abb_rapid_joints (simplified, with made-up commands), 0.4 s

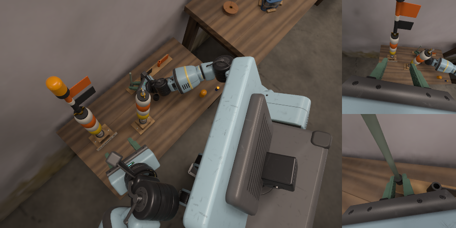R joints 86 42 -87 79 4 -31 -100, 687 -271 646, 81 11 -57, 13 -99 0, 19. L joints 128 35 -52 123 77 -100 -124, 482 101 1127, 63 -31 -71, -44 -90 0, 60. Torso joints 329. Base. Camera 390 144 1698, 3 -33 -94, -89 -44 13
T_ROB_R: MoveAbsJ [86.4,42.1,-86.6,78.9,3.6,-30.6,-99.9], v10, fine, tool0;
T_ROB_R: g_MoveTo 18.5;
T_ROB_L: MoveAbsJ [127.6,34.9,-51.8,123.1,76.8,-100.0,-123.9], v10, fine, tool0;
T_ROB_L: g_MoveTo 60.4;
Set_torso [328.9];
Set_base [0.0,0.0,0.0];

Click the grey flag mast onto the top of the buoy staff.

T_ROB_R: MoveAbsJ [94.0,47.3,-85.5,94.1,13.2,-49.4,-101.1], v300, fine, tool0;
T_ROB_R: g_MoveTo 0.2;
Set_base [-0.1,0.1,0.0];
